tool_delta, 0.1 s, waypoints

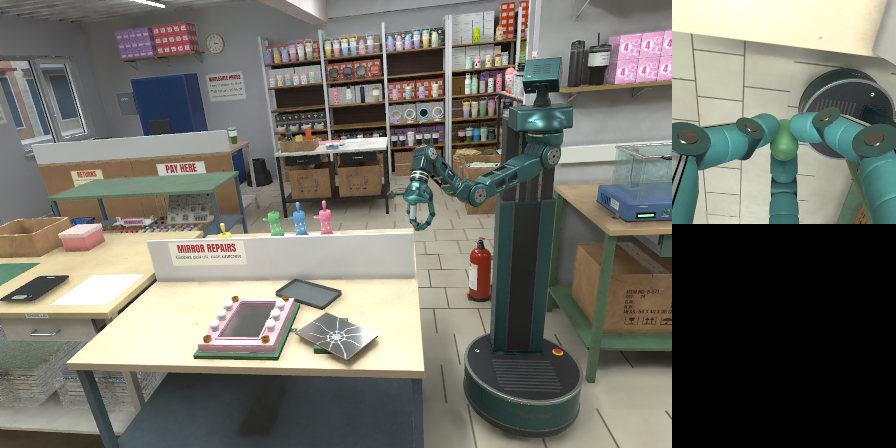R 237 536 1361, -1 100 -1, 52 1 85, 9, tips 0 -12 151, 11 6 151, -12 7 151. Base. Camera 827, -3 35 94, 100 9 0

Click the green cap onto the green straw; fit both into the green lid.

R499497501499499499530t498530479i460483465m542475453
